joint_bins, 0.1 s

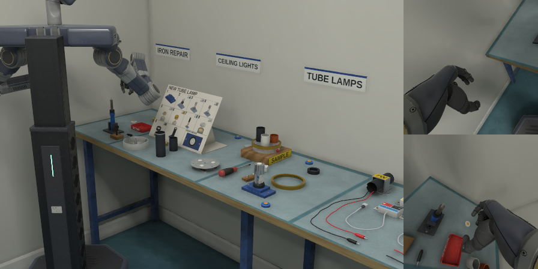R joints 42 48 -53 85 53 -78 -19, 565 -192 215, 0 0 -100, 79 61 0, 36, tips 16 12 114, 15 83 119, 6 43 74, -10 40 66, -22 39 59. L joints 73 48 -125 133 0 -96 85, 338 178 159, 0 0 -100, -94 -34 0, 52, tips 14 -13 124, 23 -80 126, 6 -80 126, -10 -41 66, -22 -40 59. Torso joints 681. Base. Camera -2120 -723 858, 95 4 -31, 4 -100 0

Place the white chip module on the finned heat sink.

121 129 124 112 117 145 143 83 128 130 125 127 130 130 128 128 128 128 128 128 128 128 128 128 128 128 128 128 128 128 137 128 128 128 128 128 128 128 128 128 128 128 128 128 128 128 128 128 128 128
